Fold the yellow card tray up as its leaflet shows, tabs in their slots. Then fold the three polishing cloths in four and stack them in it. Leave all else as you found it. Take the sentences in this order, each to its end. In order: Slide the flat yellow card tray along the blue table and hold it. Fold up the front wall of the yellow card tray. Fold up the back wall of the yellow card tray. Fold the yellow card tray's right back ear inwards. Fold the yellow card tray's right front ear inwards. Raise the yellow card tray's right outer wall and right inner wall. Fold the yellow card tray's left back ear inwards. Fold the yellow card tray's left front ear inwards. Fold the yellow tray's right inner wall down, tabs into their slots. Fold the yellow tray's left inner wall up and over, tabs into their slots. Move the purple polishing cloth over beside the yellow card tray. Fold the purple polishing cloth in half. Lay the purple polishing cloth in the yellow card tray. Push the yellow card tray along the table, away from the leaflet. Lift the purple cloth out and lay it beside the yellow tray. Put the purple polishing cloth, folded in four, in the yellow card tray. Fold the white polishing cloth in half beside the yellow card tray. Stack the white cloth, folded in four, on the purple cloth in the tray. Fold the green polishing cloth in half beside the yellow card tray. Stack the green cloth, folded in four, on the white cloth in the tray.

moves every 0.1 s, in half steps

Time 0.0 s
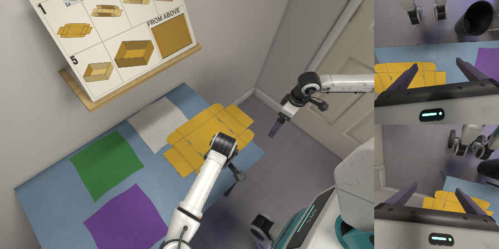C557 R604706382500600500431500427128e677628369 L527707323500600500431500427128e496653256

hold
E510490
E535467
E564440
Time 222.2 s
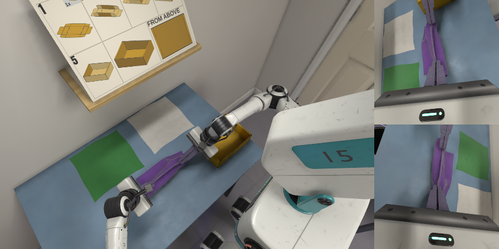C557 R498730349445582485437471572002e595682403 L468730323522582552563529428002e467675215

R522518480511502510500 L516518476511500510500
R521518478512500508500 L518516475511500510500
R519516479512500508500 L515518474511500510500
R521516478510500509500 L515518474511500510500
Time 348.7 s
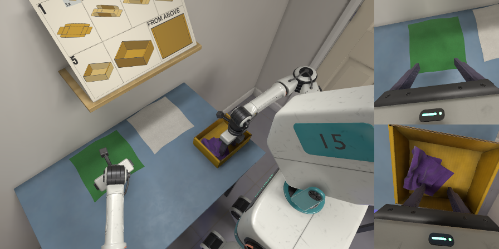C557 R551742371498600499575503566072e617662409 L427727335469588536576500565115e462676237

R493500493
R493500493
hold
hold
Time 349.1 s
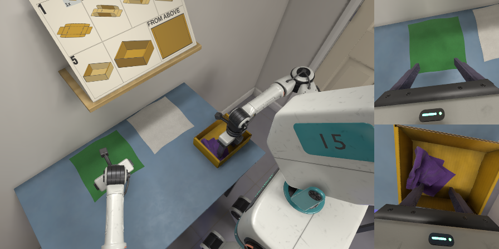C557 R550742370498600499575503566082e615662409 L427727335469588536576500565115e462676237

R499492501
R500484500
R500474500
R500468500
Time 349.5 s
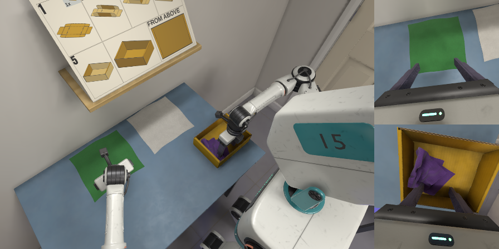C557 R550738370497600499575503566082e615660409 L427727335469588536576500565115e462676237

R500466500
R499468501
R500476500
R500482500
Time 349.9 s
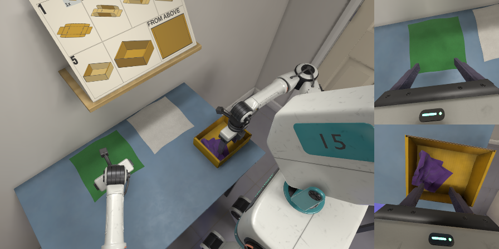C557 R550732370497600499575503566082e616658409 L427727335469588536576500565115e462676237

hold
hold
hold
R500500500
R501498501500500500496
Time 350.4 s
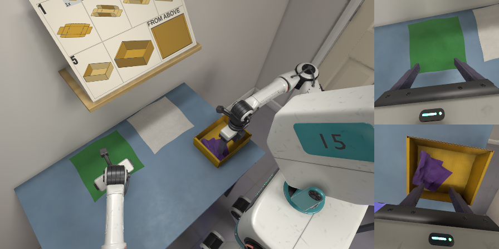C557 R550730370498600499575503566082e616657409 L427727335469588536576500565115e462676237

R501490504
R503482506499500499492
R503476508500500497500
R503472511503500497500
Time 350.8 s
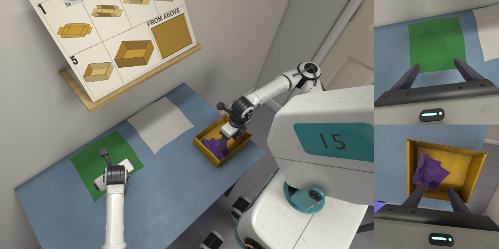C557 R550726371499600499575502566074e617656409 L427727335469588536576500565115e462676237

R506472514503500497492e507480498
R512476520
R515482525500500497494
R516486529
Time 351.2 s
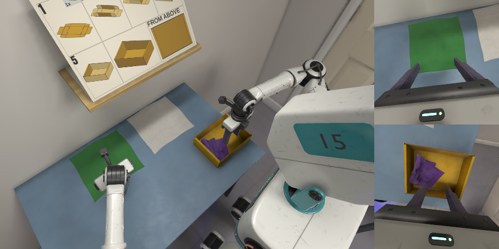C557 R553721376500600500575500566060e620653409 L427727335469588536576500565115e462676237

R519492532500500500496
R519498535500500500492
R520498536
R520498536500500500496
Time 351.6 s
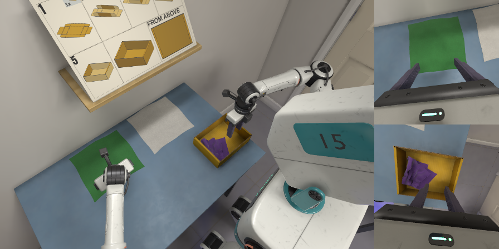C557 R557720384500600499575500566048e627654408 L427727335469588536576500565115e462676237

R520498536
R522498535500500500496
R522498535
R520498536501500499496
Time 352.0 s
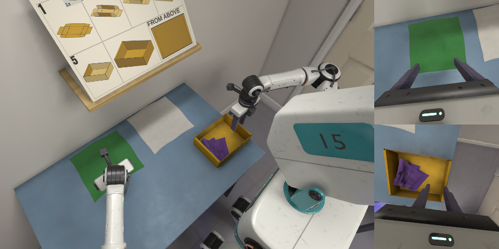C557 R562720392500600499575501566040e635655408 L427727335469588536576500565115e462676237

R519502532
R516508527
R510516521
R507524515
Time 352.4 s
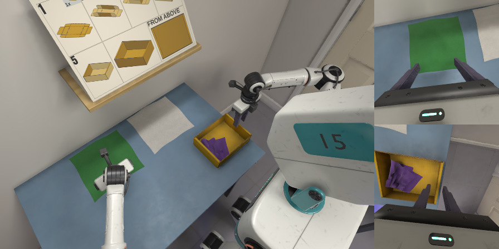C557 R565722397500600500575500566040e639657407 L427727335469588536576500565115e462676237

R504532507
R503536503
R500534500
R500530500e500500500
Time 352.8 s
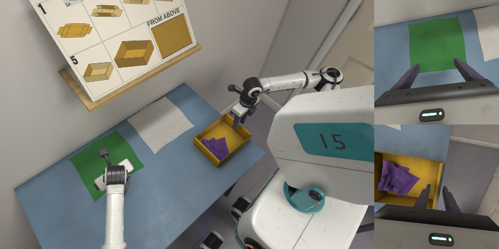C557 R566730398501600500575500566040e640659407 L427727335469588536576500565115e462676237

R500526500
R500520500
R500512500
R500504500
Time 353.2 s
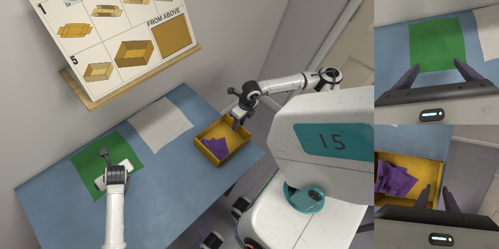C557 R566733398501600500575500566040e639660407 L427727335469588536576500565115e462676237

hold
hold
R500500500500500500497
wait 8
R500500500500500500497
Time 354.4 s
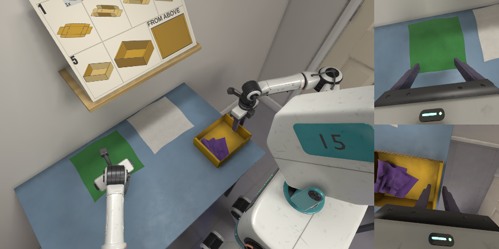C557 R566733398501600500575500566037e639660407 L427727335469588536576500565115e462676237

hold
R500500500500500500497
hold
R500500500500500500497
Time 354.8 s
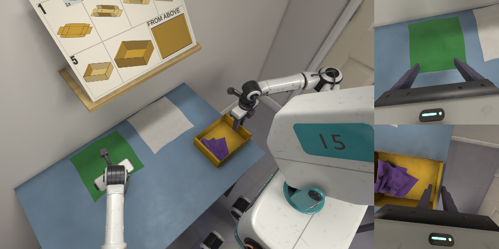C557 R566734398501600500575500566031e639660407 L427727335469588536576500565115e462676237

hold
R500500500500500500497
hold
R500500500500500500497
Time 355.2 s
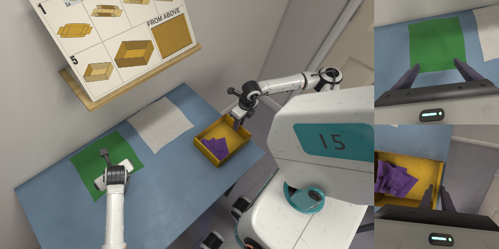C557 R566733398501600500575500566025e639660407 L427727335469588536576500565115e462676237

hold
R500500500500500500497
hold
R500500500500500500497
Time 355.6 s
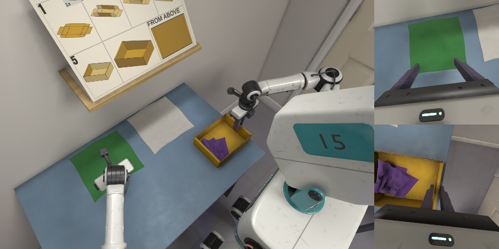C557 R566733398501600500575500566019e639660407 L427727335469588536576500565115e462676237

hold
R500500500500500500497
hold
R500500500500500500497
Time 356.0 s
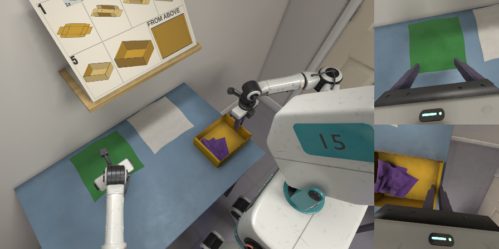C557 R566733398501600500575500566013e639660407 L427727335469588536576500565115e462676237

hold
R500500500500500500497
hold
hold
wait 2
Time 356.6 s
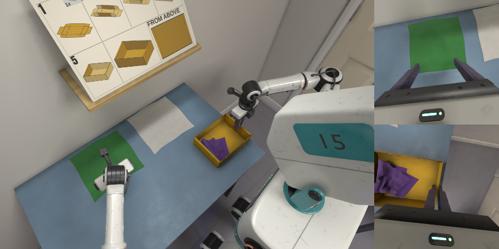C557 R566733398500600500575500566009e639660407 L427727335469588536576500565115e462676237

R493500493
R488500486
R481500479
R475500474
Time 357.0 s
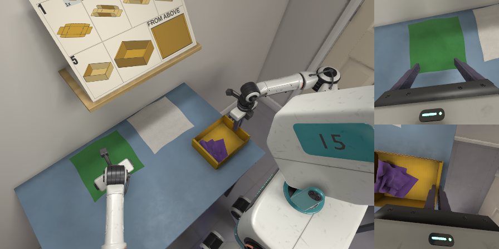C557 R563734395500600500575500566009e637660408 L427727335469588536576500565115e462676237

R471498469
R470498468
R470500468
R470500468
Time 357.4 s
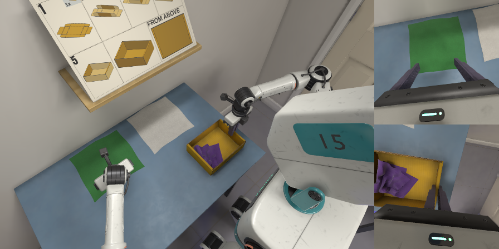C557 R557733388501600500575500566009e628659409 L427727335469588536576500565115e462676237

R470500468
R470500468
R470500468
R468500469
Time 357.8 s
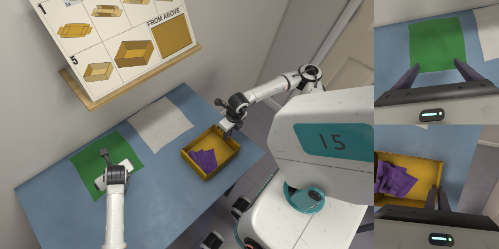C557 R550733381501600500575500566009e619659409 L427727335469588536576500565115e462676237

R468500469
R470500468
R468500467e457494495
R468498467e459490494
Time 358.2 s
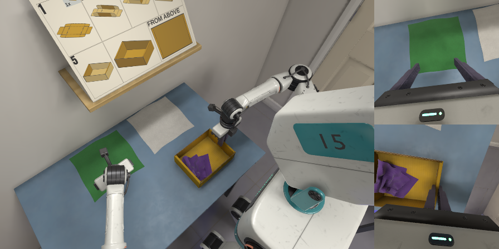C557 R543733374501600500575500566009e609658408 L427727335469588536576500565115e462676237

R470498468
R470500468
R470500468
R470500468
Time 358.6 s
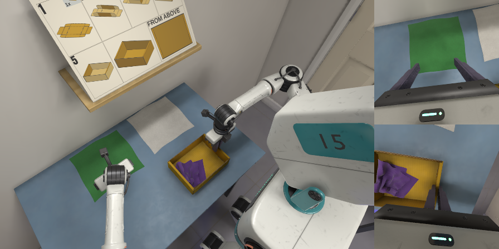C557 R536733367501600500575500566009e599658406 L427727335469588536576500565115e462676237

R470500468
R470500468
R470500468
R470500468
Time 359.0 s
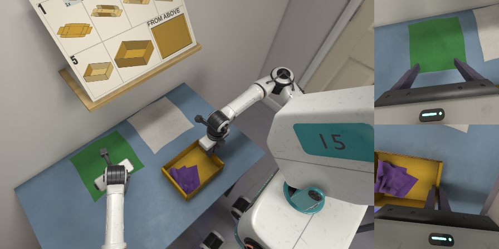C557 R529733360501600500575500566009e590658403 L427727335469588536576500565115e462676237

R473500471
R475500474
R481500479
R486498486
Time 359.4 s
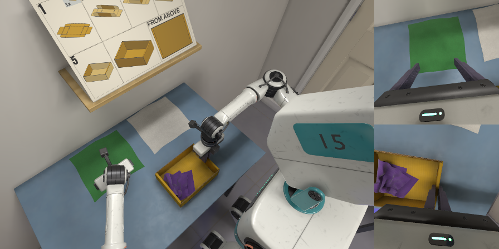C557 R524733354501600500575499566009e583658399 L427727335469588536576500565115e462676237

R493498493
hold
R500500500
hold
R500500500499500501526
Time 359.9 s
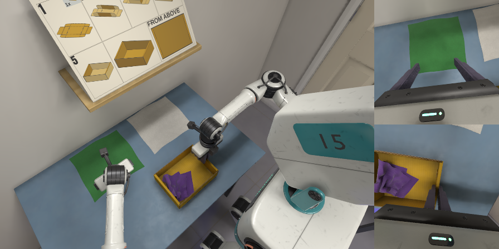C557 R523733353501600500575499566009e582658399 L427727335469588536576500565115e462676237

hold
hold
hold
hold
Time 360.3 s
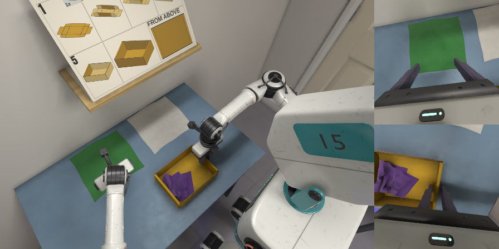C557 R523733353500600499575500566035e582658399 L427727335469588536576500565115e462676237

hold
R500498500
R500486500
R500474500
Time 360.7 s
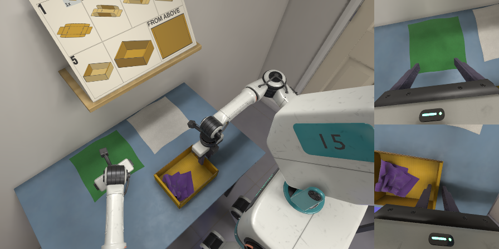C557 R523731353500600499575500566035e582658399 L427727335469588536576500565115e462676237

R500466500
R500462500
R496464499500498500500
R494468494500494500500
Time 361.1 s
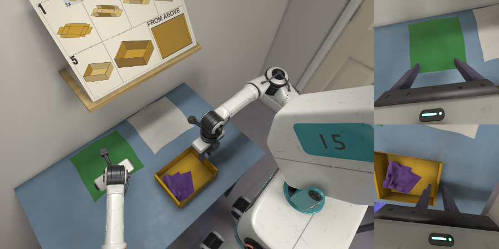C557 R523723353500600499574501567035e583654399 L427727335469588536576500565115e462676237

R491478492500486500500
R488488489501478499500
R487496488501476499500
R484500488500476500500
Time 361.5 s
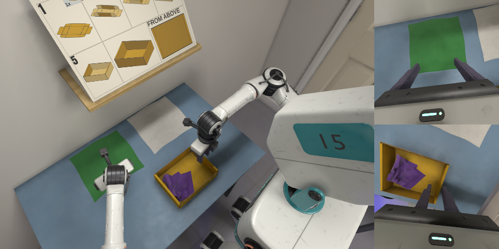C557 R520721351500600500563500578035e580652396 L427727335469588536576500565115e462676237

R486502486499476501500
R486500486499476501497
R486500486500476500497
R484502488500476500497
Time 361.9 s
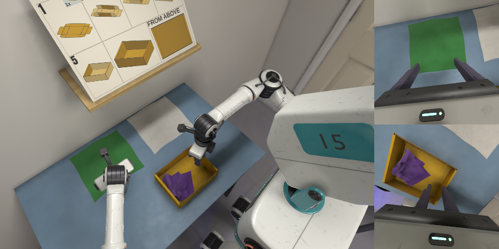C557 R517721348500600500547500588035e576653394 L427727335469588536576500565115e462676237

R484502488501476501500
R486500486501476501500
R484500488500476500500
R484500488499476501500
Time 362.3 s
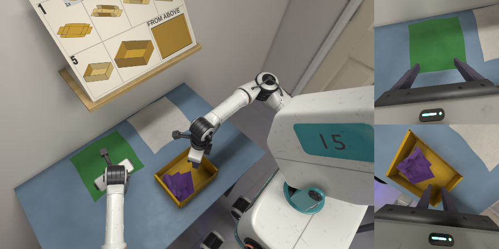C557 R513721345500600500530500595032e572654391 L427727335469588536576500565115e462676237

R486500486499476501500
R486500486500476500500
R486502486500476500500
R484502488500476500500
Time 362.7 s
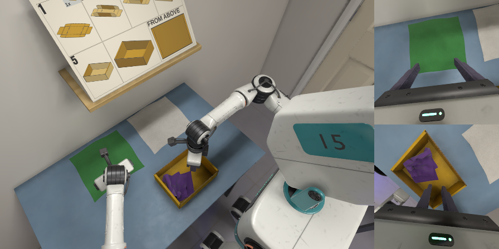C557 R510721342500600500512500599032e569654389 L427727335469588536576500565115e462676237

R486500486500476500500
R486500486500476503500
R487500488500478503500
R489500492500482500500
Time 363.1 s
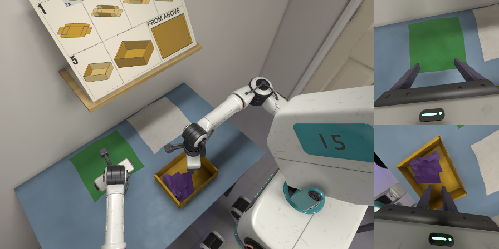C557 R507721339499600500494500600032e566655386 L427727335469588536576500565115e462676237

R491502492500486500500
R493502493500490500500
R496500496500494500500
hold
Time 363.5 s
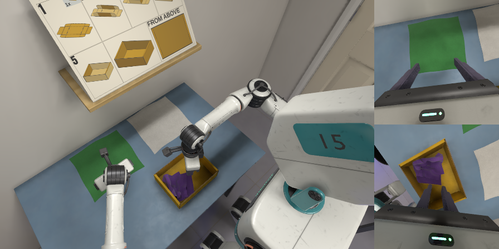C557 R506721338500600500488500599032e565655385 L427727335469588536576500565115e462676237

hold
hold
R501508499
R501516496
R501526496
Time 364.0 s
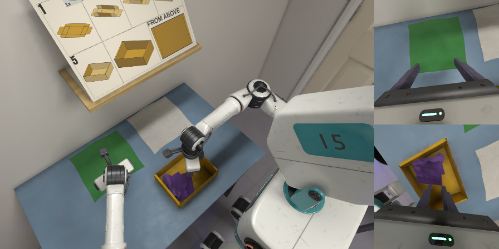C557 R506724337500600500488500599032e565656385 L427727335469588536576500565115e462676237

R503532494500498500503
R506536491
R506540491
R504542493
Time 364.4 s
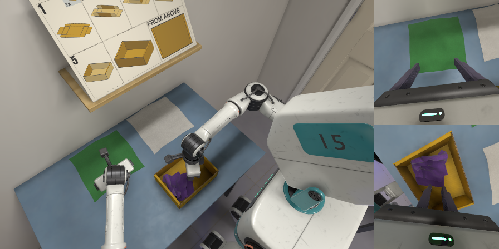C557 R507732336500600500487500599032e564660385 L427727335469588536576500565115e462676237

R503540494e499510499
R500536497e499508499
R499532499e497518500
R500526500e497518500
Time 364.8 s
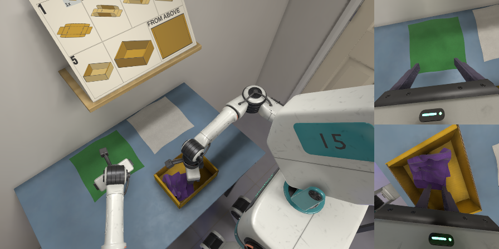C557 R507740335500600500487500599035e563663384 L427727335469588536576500565115e462676237

R500520500e500510500
R500510500
hold
hold
hold
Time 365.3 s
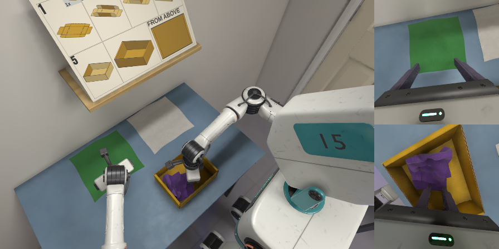C557 R507742335500600500487500599035e563664384 L427727335469588536576500565115e462676237

hold
R500504500
R500506500
R500508500
R500510500
hold
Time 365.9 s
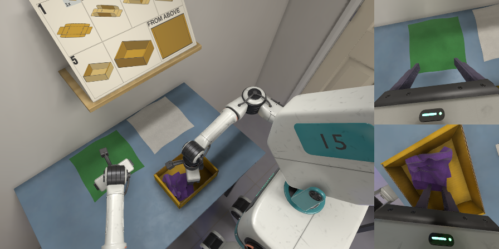C557 R507742335499600500487500599035e563665384 L427727335469588536576500565115e462676237

hold
R501508501
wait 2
R500508500501500499492
hold
R501508501499500499500
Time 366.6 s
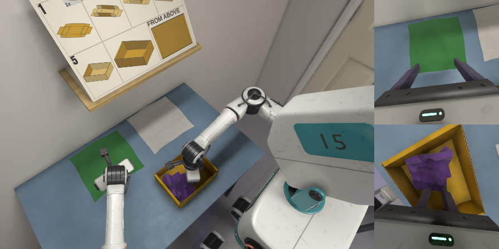C557 R507742335499600500487499599035e563665384 L427727335469588536576500565115e462676237

hold
R500508500500500500497
hold
R501508499
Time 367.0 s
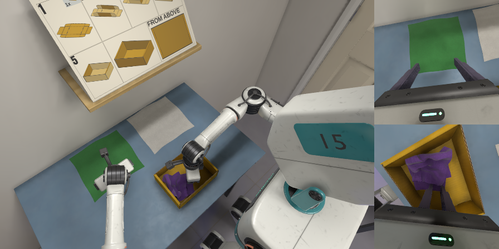C557 R507742335499600500487500599025e563665384 L427727335469588536576500565115e462676237

R501508499499500499492
hold
R501508501501500499500
hold
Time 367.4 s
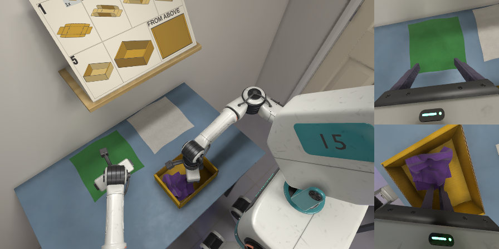C557 R507742335499600500487500599017e563665384 L427727335469588536576500565115e462676237

R501508501500500500492
hold
R501508501501500499497
hold
